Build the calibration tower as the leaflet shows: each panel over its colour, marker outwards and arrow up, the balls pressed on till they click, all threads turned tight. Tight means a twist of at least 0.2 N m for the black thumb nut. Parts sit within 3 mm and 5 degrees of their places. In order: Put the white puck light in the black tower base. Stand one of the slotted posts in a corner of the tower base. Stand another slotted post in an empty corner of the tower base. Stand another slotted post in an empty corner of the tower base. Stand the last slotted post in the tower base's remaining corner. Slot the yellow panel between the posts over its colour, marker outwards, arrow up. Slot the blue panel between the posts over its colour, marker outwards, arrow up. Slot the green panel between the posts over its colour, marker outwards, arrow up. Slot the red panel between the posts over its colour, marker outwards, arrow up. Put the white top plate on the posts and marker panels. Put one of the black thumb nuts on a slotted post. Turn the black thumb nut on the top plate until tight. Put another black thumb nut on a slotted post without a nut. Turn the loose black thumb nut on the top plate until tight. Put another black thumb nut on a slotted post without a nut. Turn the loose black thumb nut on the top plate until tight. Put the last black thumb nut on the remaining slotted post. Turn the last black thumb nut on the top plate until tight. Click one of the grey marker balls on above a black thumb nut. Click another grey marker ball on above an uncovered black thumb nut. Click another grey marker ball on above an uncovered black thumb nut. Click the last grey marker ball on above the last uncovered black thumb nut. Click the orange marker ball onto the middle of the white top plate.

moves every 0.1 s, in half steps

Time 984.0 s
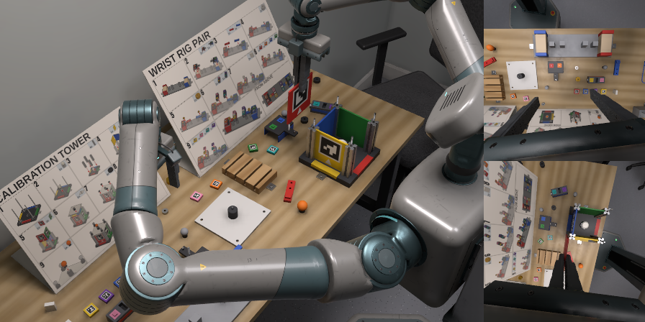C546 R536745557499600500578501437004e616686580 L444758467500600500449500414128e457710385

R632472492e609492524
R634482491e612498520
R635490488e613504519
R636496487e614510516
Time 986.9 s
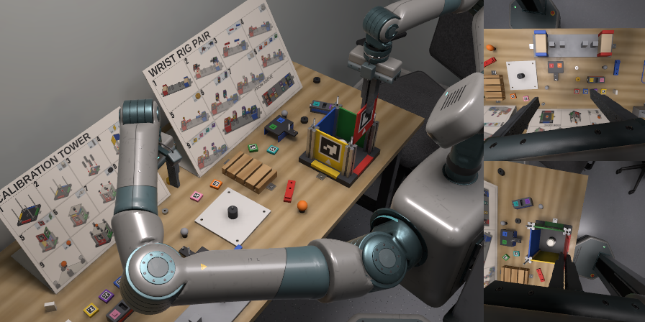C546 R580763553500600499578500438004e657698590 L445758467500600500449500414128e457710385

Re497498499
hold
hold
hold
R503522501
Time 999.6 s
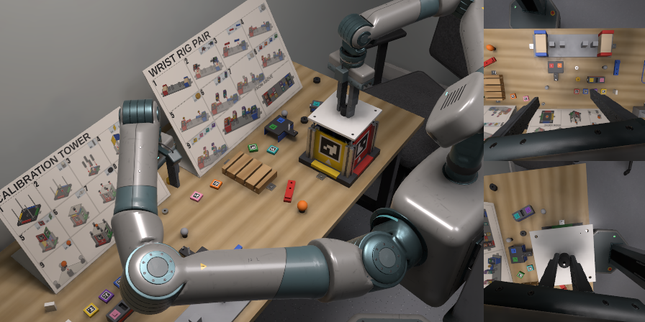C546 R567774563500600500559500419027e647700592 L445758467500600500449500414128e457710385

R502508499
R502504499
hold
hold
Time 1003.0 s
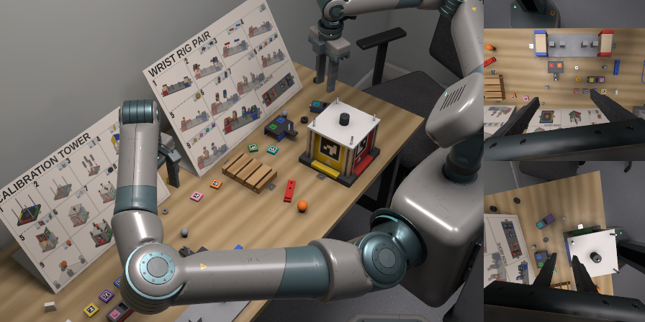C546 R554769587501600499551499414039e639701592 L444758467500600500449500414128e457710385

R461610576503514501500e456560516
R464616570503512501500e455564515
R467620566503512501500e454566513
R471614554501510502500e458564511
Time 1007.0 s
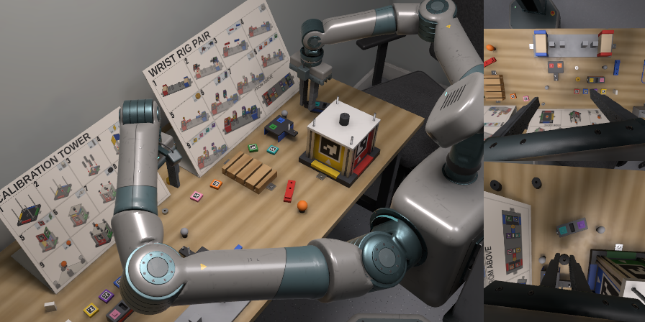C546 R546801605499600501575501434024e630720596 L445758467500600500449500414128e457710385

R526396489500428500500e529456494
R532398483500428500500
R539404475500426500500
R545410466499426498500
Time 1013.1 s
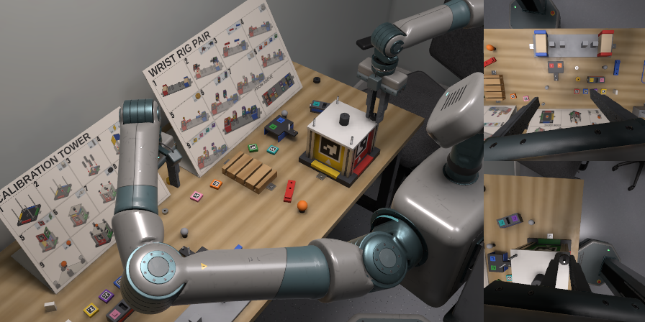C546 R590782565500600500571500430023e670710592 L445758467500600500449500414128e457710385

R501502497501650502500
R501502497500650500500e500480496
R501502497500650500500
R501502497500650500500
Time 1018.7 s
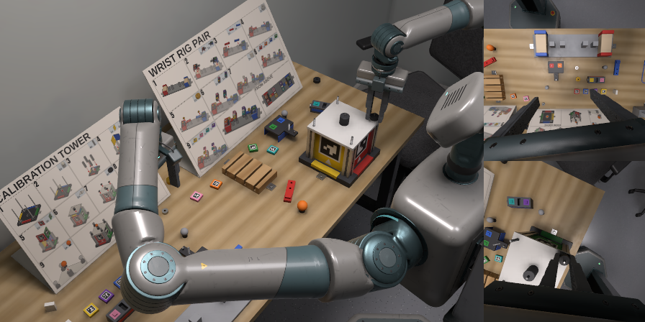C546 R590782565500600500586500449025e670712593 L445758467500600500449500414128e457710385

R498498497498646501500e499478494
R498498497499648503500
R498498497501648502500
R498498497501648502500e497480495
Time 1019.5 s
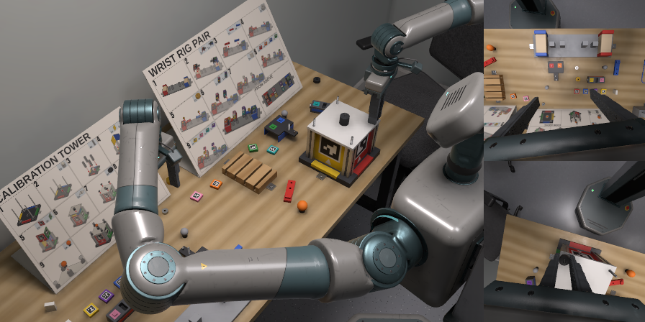C546 R590782565500600500439500421025e670706591 L445757467500600500449500414128e457710385

R499498498501648502500e496476493
R499498498500648500500
R499498498500646500500
R499498498500646500500e495476491
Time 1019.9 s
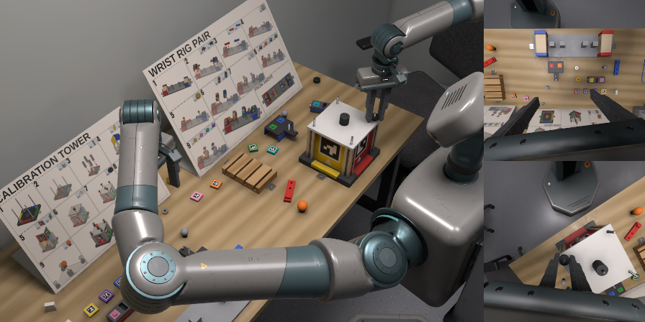C546 R590782565500600500400500493025e670702590 L445758467500600500449500414128e457710385

R499498498500646500500
R500498500500646500500
R500498500500638500500e495476491
R500498500500598500500
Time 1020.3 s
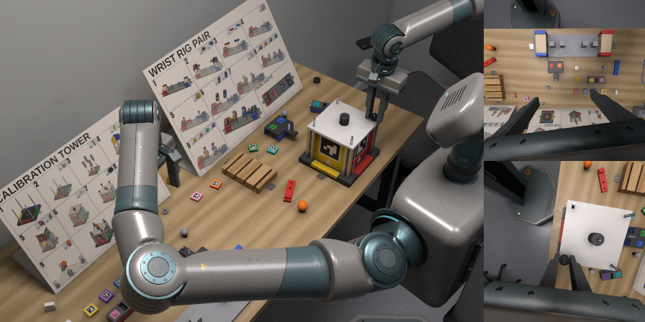C546 R589782565500600500427500569025e669699588 L445758467500600500449500414128e457710385

hold
hold
R502498499500506500500
hold
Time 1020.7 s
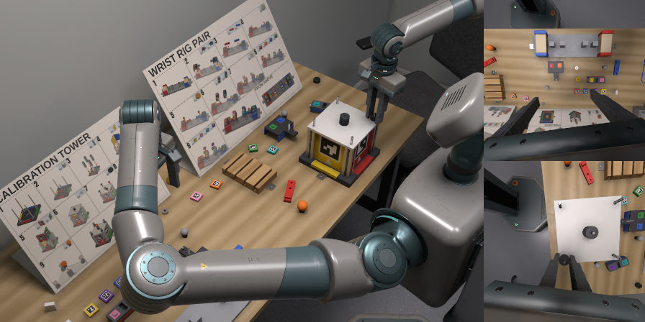C546 R589782565500600500438500579025e669697588 L445758467500600500449500414128e457710385

hold
hold
R502498499500452500510
R502498499500406500500
R502498499500370500500e499520510
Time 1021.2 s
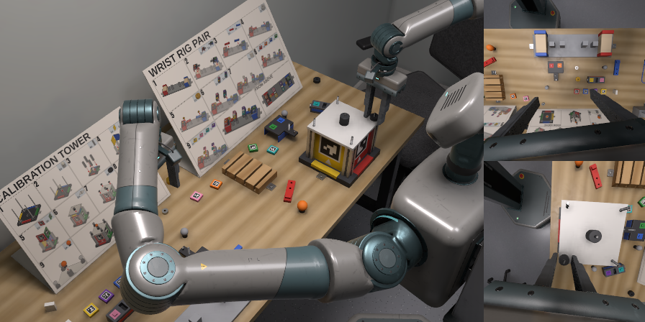C546 R589782565500600500422500563035e670698588 L445758467500600500449500414128e457710385

R502498499500360500500
R502498499500356500500
R502500499500356500500e498522508
R502500499500356500500
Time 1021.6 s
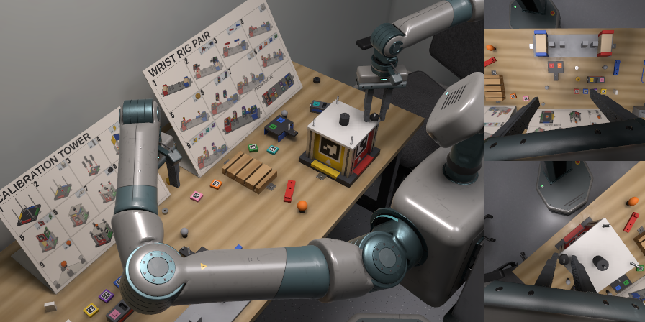C546 R589782565500600500400500496035e670702590 L445758467500600500449500414128e457710385

R502500499500356500500
R502498499500354500500e497518506
R502498499500354500500
R502498499500356500500
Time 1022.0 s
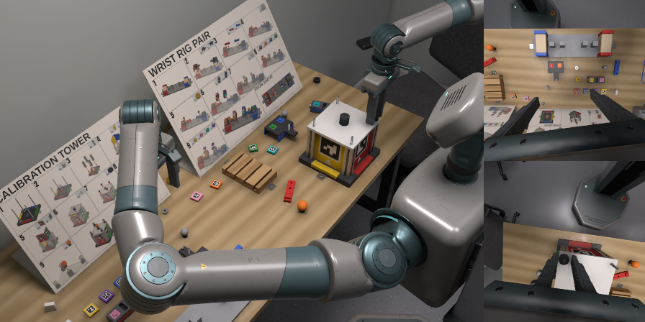C546 R589782565500600500437500423035e670706591 L445758467500600500449500414128e457710385

R502498499501356502500e499516505
R502500499501356502500
R502498499501356502500
R502500499502356499500e495518508
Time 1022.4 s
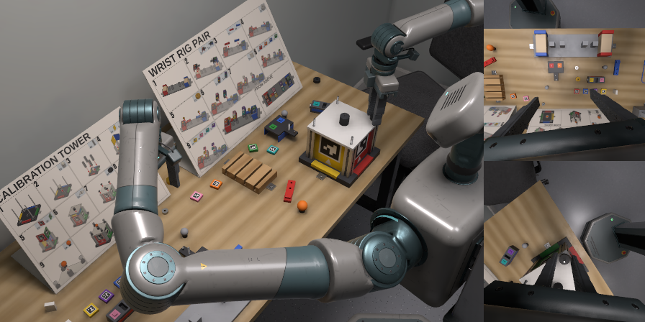C546 R589782565499600500516500401035e670709592 L445758467500600500449500414128e457710385

R502498499502354499500
R502500499500354500500e496514505
R502498499500356500500
R502498499500356500500
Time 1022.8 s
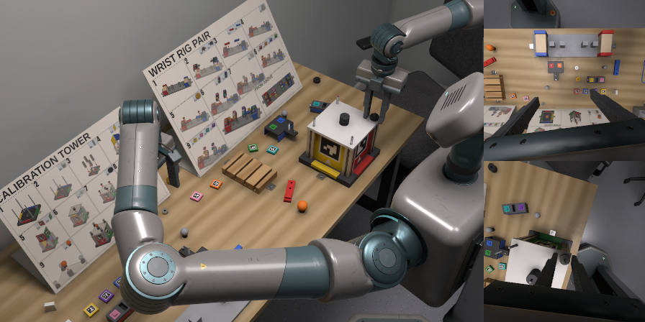C546 R589782565500600500585500447035e670711592 L445758467500600500449500414128e457710385

R502498499500356500500e497518506
R502500499501354502500
R502500499501356502500e498514504
R502498499501356502500
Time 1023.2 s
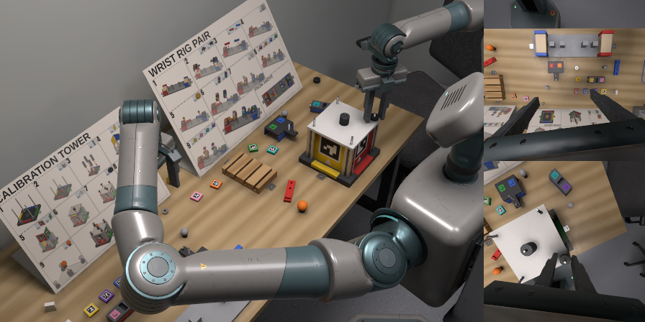C546 R589782565500600500593500538035e670714593 L445758467500600500449500414128e457710385

R502498499500356500500
R502498499500354500500e493516504
R502500499500370500478
R502500499500448500500
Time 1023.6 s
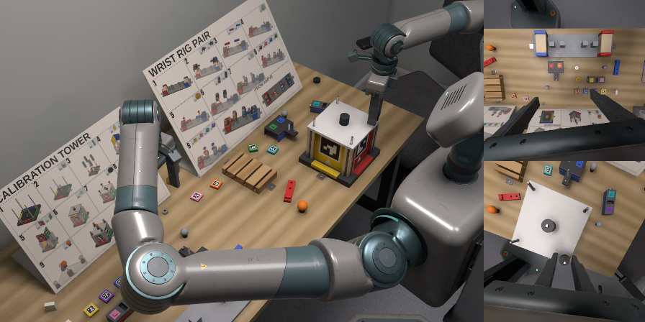C546 R589782565500600500543500590035e669717594 L445758467500600500449500414128e457710385

R502498499500540500500e499492498
R502498496500606500500
R502498496500634500500
R502498496500642500500e498484497
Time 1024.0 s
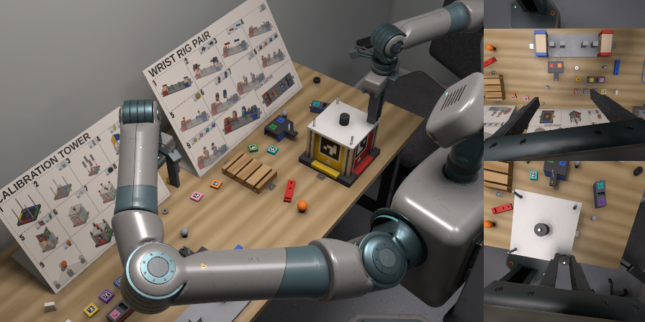C546 R589782565500600500567500574025e669716594 L445758467500600500449500414128e457710385

R502498496500644500500
R500498496500646500500
R500498496500646500500e498482497
R500498496500646500500
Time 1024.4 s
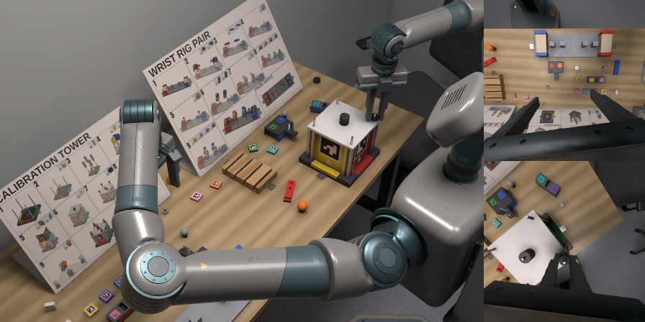C546 R590782565500600500600500509025e670713593 L445757467500600500449500414128e457710385

R500498496500646500500
R500498496500646500500e498482497
R500498496500646500500
R498498497498646501500
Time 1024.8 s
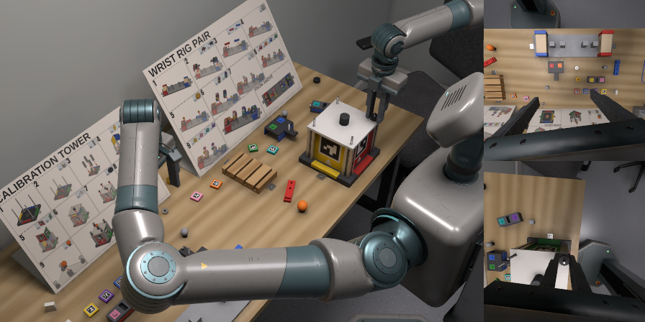C546 R590782565500600500573500432025e670710592 L445757467500600500449500414128e457710385

R498498497499646503500e496480493
R498498497501644502500
R498498497501644502500
R496498498501646502500e498484497
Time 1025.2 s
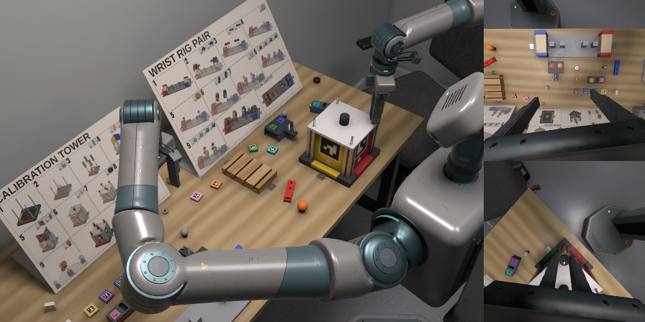C546 R590782565500600500487500401025e670707591 L445757467500600500449500414128e457710385

R496498498501646502500
R497498499501646502500e496478493
R497498499501646502500
R497498499501646502500e498476492
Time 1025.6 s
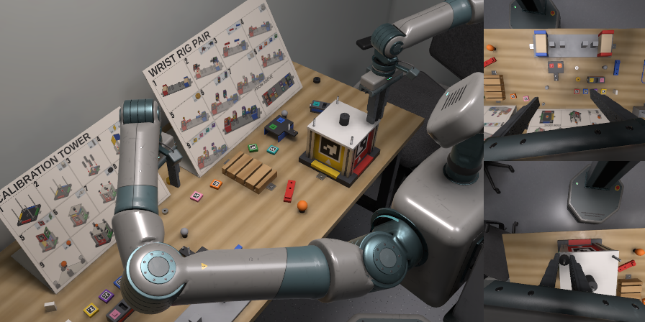C546 R590782565500600500417500444025e670704590 L445758467500600500449500414128e457710385

R497498499501646502500
R498498501501646502500e495476491
R500498500501646502500
R500498500501646502500
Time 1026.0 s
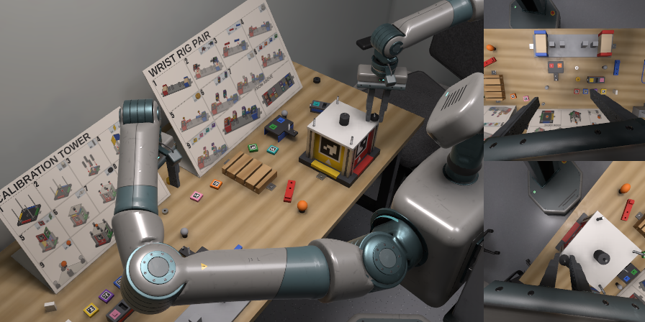C546 R589782565500600500403500525025e670700589 L445758467500600500449500414128e457710385

R500498500500638500500e495476491
R500498500500598500500
hold
hold
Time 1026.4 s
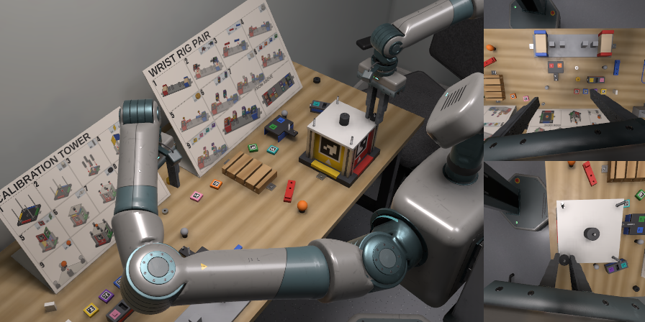C546 R589782565500600500436500577025e669697588 L445758467500600500449500414128e457710385

R502498499500506500500
hold
hold
hold
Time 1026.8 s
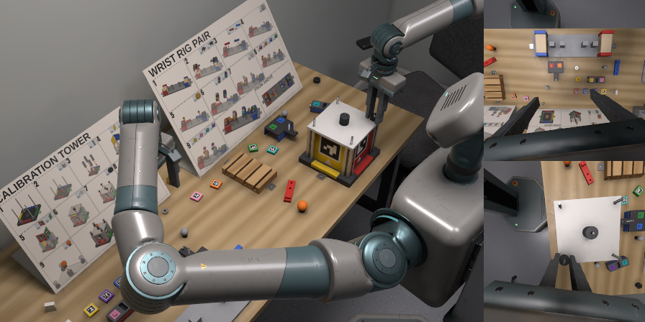C546 R589782565500600500438500579025e669697588 L445758467500600500449500414128e457710385

R502496499500452500510
R502498499500406500500
R502498499500370500500e499520510
R502500499500360500500
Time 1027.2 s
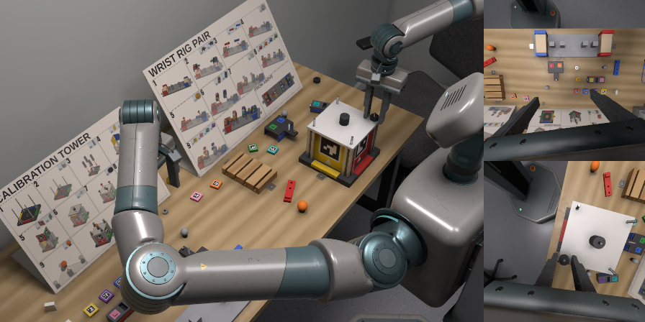C546 R589782565500600500411500547035e669700589 L445758467500600500449500414128e457710385

R502498499500356500500
R502498499500356500500e498520508
R502498499500356500500
R502498499500356500500
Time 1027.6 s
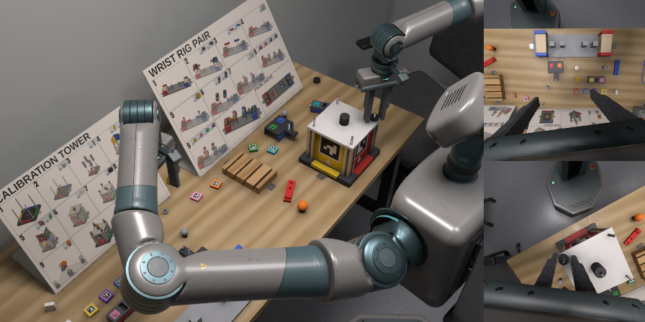C546 R589782565500600500406500465035e670703590 L445758467500600500449500414128e457710385

R502500499500356500500e498520508
R502500499500356500500
R502500499501354502500e499516505
R502498499501354502500
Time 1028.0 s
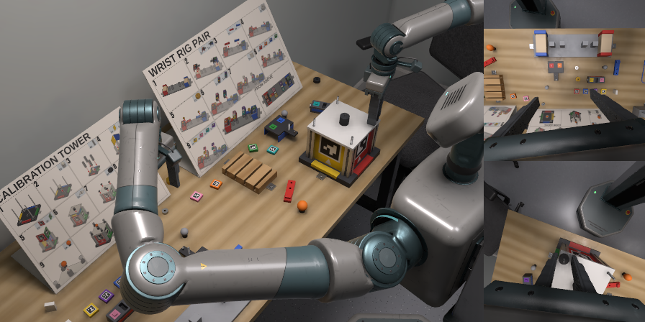C546 R589782565500600500464500407035e670706591 L445758467500600500449500414128e457710385

R502498499500356500500
R502498499502356499500e497516506
R502500499502356499500
R502498499500356500500
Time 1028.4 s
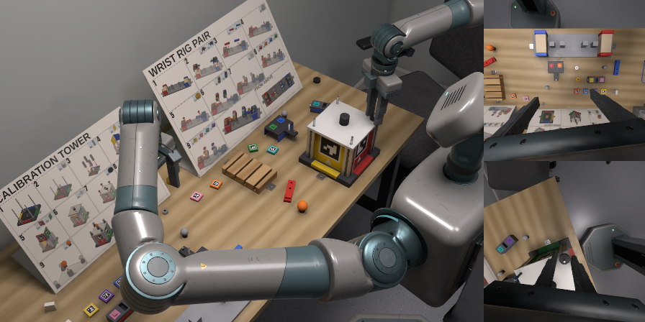C546 R589782565500600500546500411035e670709592 L445758467500600500449500414128e457710385

R502498499500356500500e499516505
R503498501500356500500
R502500499501354502500
R502500499500354500500e496514505
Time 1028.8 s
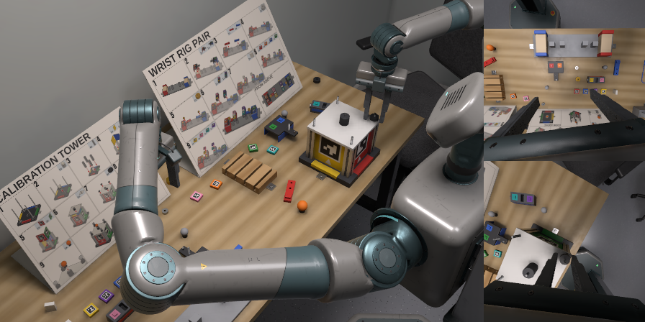C546 R589782565500600500597500475035e670713593 L445758467500600500449500414128e457710385

R502498499500354500500
R502498499500356500500
R502498499501356502500e498516504
R502500499501356502500
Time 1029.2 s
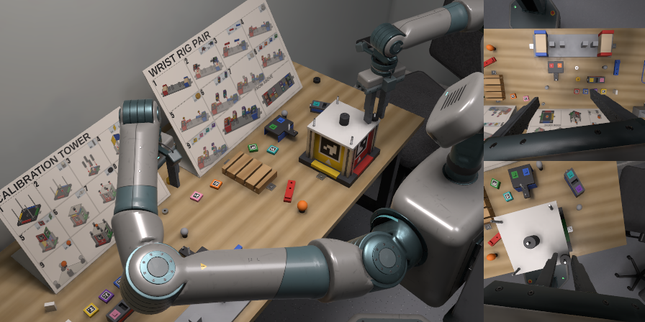C546 R589782565500600500583500556035e669715594 L445758467500600500449500414128e457710385

R502500499500356500500
R502500499500370500479e495512503
R502498499500448500500
R502498499500538500500
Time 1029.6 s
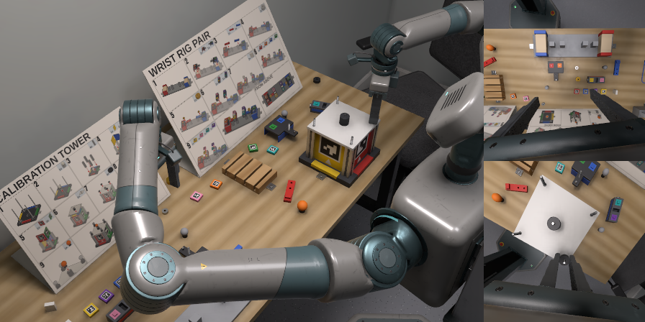C546 R589782565500600500529500596024e669717594 L445758467500600500449500414128e457710385

R501498497500606500500e499488498
R501498497500634500500
R501498497500644500500
R501498497500646500500e501484497
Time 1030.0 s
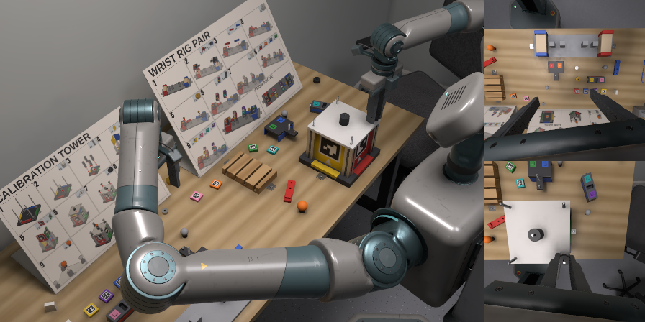C546 R589782565500600500581500559024e669715594 L445757467500600500449500414128e457710385

R501498497500646500500
R500498496500646500500e501482497
R500498496500646500500
R500498496500646500500e497478495
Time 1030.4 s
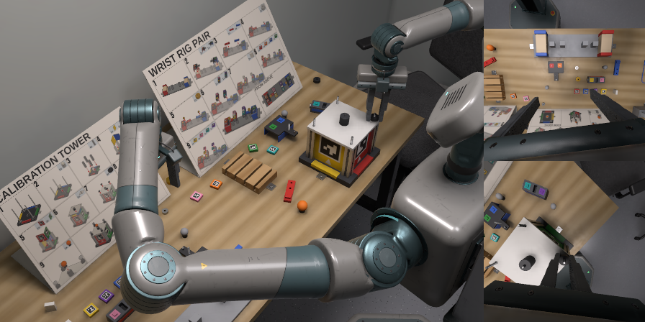C546 R590782565500600500599500489024e670713593 L445758467500600500449500414128e457710385

R500496496500646500500
R498496497501646502500
R498496497501648502500e500482496
R498496497501648502500
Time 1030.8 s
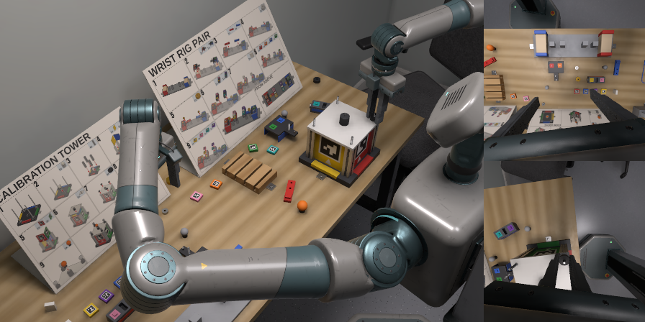C546 R590782565500600500549500413024e670710592 L445758467500600500449500414128e457710385

R498496497501646502500
R498496497501646502500e497480495
R498496497500646500500
R497496499500646500500e496476493
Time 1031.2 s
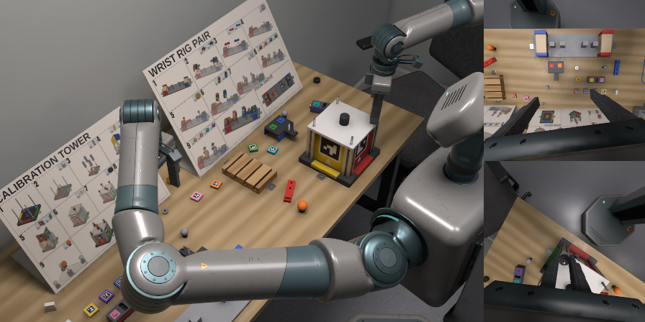C546 R590782565500600500467500406024e670707591 L445757467500600500449500414128e457710385

R497496499500646500500
R497496499500646500500
R497496499500646500500e494476494
R497496499500646500500
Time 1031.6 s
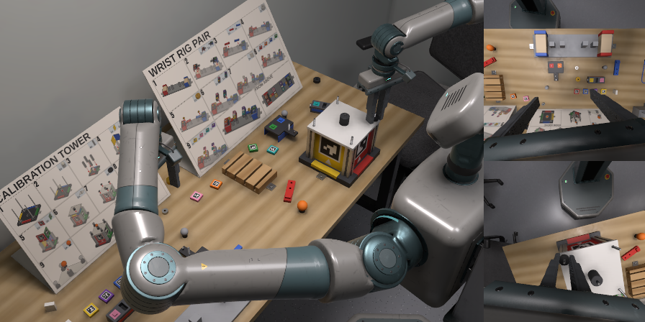C546 R590782565500600500407500462024e670704590 L445757467500600500449500414128e457710385

R500496500500646500500
R500496500500648500500e495474491
R500496500500648500500
R500496500500638500500
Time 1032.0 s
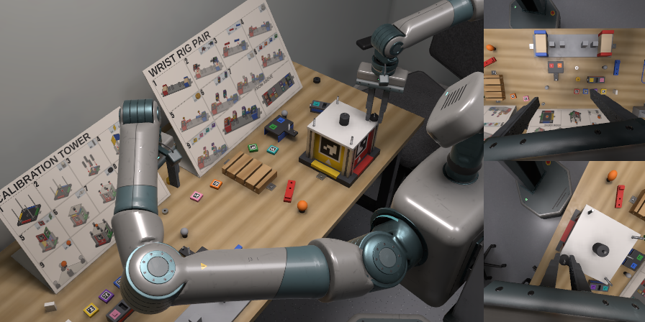C546 R589782565500600500411500545024e670700589 L445758467500600500449500414128e457710385

R500496500500598500500
R500496500500552500500
R500496500500520500500
hold
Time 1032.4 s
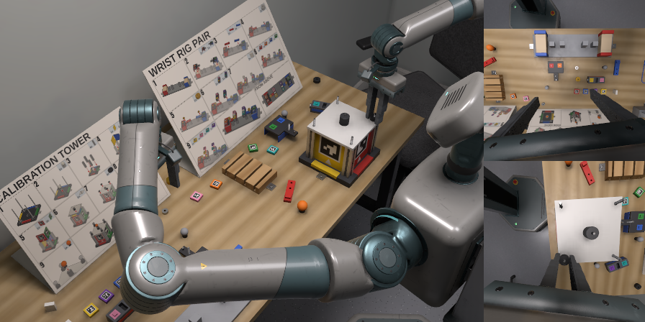C546 R589782565500600500437500578024e669698588 L445758467500600500449500414128e457710385

hold
hold
R502496499500452500511e498502501
R502496499500406500500
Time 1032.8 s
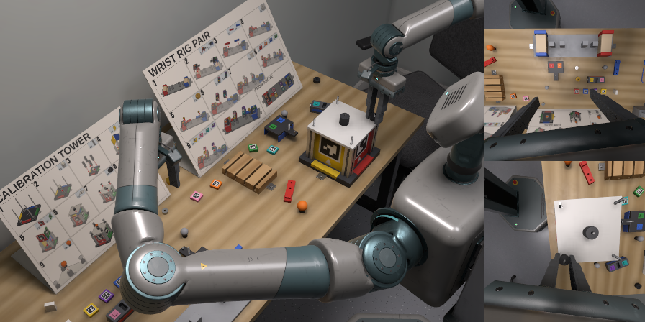C546 R589782565500600500437500578024e669698588 L445758467500600500449500414128e457710385

R502496499500370500500
R502500499500358500500e498522508
R502500499500356500500
R503500498500356500500
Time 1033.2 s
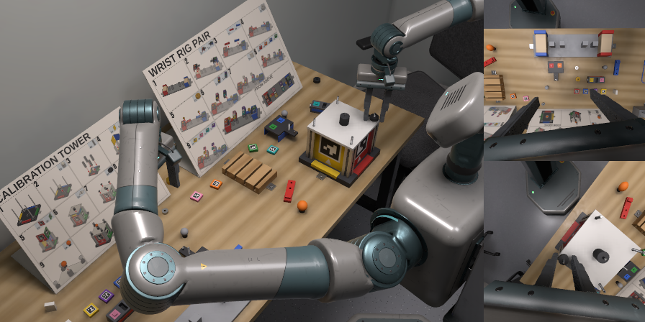C546 R589782565500600500401500517035e670701589 L445758467500600500449500414128e457710385

R502498499500356500500e498520508
R502498499500356500500
R502498499502354499500
R502498499500354500500e497518506
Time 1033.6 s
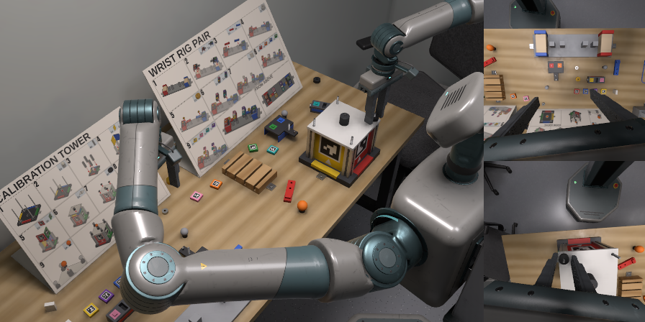C546 R589782565500600500429500430035e670705591 L445758467500600500449500414128e457710385

R502500499500354500500
R502500499500356500500
R502500499500356500500e497516506
R502498499501356502500
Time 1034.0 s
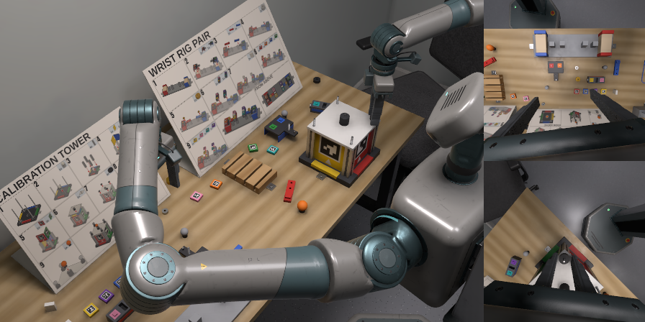C546 R589782565500600500495500400035e670708592 L445758467500600500449500414128e457710385

R502498499501356502500
R503498498501356502500e498516504
R502498499502356499500
R502498499502354499500
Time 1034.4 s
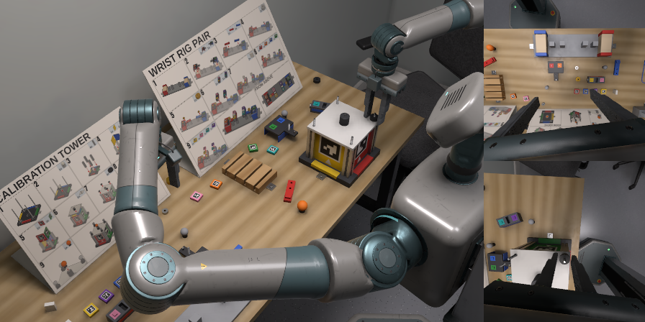C546 R589782565500600500578500438035e670711592 L445758467500600500449500414128e457710385

R502498499500354500500e494518506
R502500499500356500500
R502500499500356500500e496514505
R502500499500356500500
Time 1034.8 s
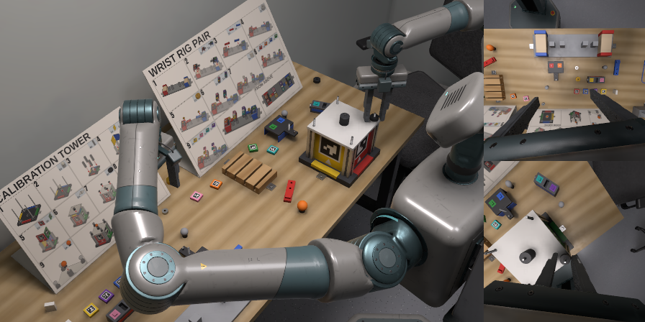C546 R589782565500600500598500517035e669714593 L445758467500600500449500414128e457710385

R502498499501356502500e499512503
R502498499501356502500
R502498499501354502500
R502498499500370500479e496514505
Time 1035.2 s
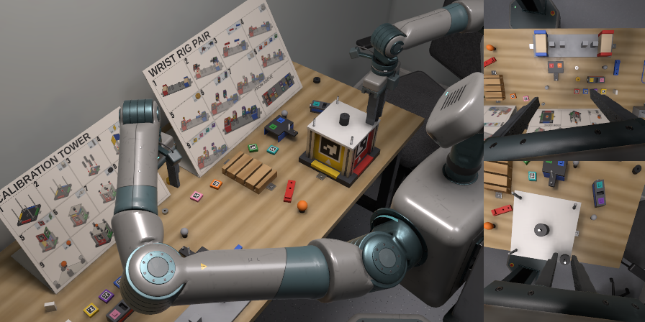C546 R589782565500600500552500585035e669716594 L445758467500600500449500414128e457710385

R502500499500448500500
R502498499500540500500
R501498497500606500500e499488498
R501498497500634500500
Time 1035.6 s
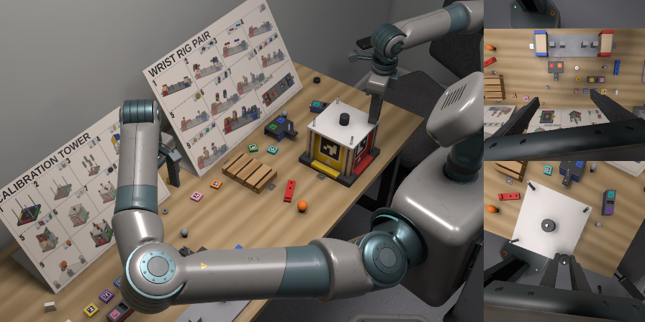C546 R589782565500600500551500586025e669716594 L445758467500600500449500414128e457710385

R501498497500642500500e501484497
R501498497500646500500
R501498497500646500500e501484497
R501498497498646501500
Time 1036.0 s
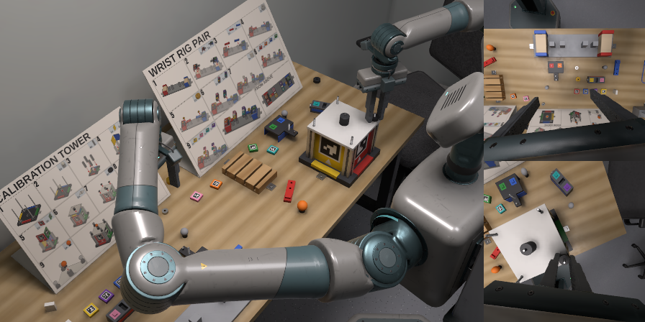C546 R590782565500600500598500520025e670714593 L445758467500600500449500414128e457710385

R500498496500646500500e498480497
R500498496500646500500
R500498496501646502500e497480495
R498498497501646502500
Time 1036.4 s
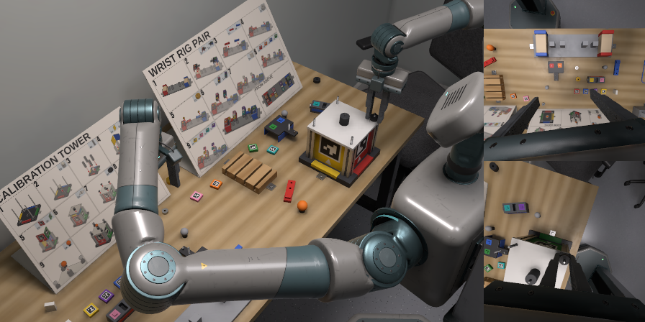C546 R590782565500600500580500440025e670711592 L445758467500600500449500414128e457710385

R498498497501646502500e500480496
R498498497499646503500
R498498497499646503500
R499498498501646502500e499480494
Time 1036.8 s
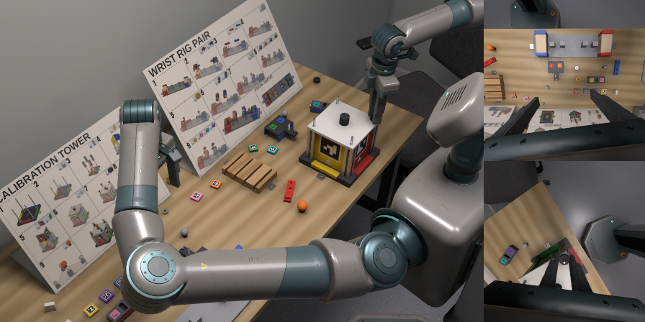C546 R590782565500600500518500402025e670708592 L445758467500600500449500414128e457710385

R499498498501646502500
R499498498501646502500
R499498498501646502500e499478494
R499498498501644502500
